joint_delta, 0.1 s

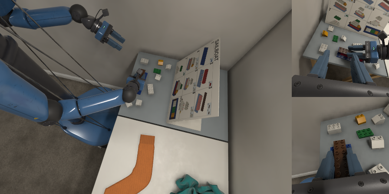R joints -15 -9 92 55 -54 106, 437 35 803, 33 78 -53, 92 -39 1, 31. L joints 0 -45 141 25 -44 157, 341 148 949, 77 -30 -56, -29 -95 12, 50. Torso joints 695. Base. Camera 387 -413 1512, 9 40 -91, 99 -11 5

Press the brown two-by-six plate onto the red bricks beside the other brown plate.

R498500502492499508510 L500499501500500499500 B500500500
